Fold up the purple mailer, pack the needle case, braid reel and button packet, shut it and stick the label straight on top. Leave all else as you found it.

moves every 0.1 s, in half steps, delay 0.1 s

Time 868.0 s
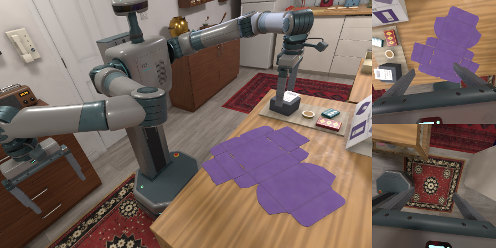C536 R387621347500600500437501422128e463569373 L585606427500600500437501422128e567550507

B502483501
B501489501
hold
hold
hold
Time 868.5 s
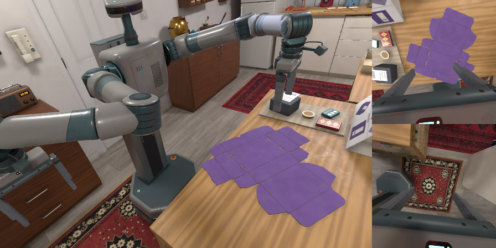C536 R384621338500600500438500422128e459569366 L581606421500600500438500422128e563550501

hold
hold
hold
hold
hold
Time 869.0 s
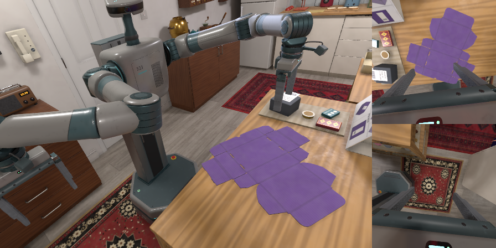C536 R384621339500600500438500422128e459569366 L581606421500600500438500422128e563550501

hold
hold
R495502497
R495500497498500502500
R493496495497500504500e523510517
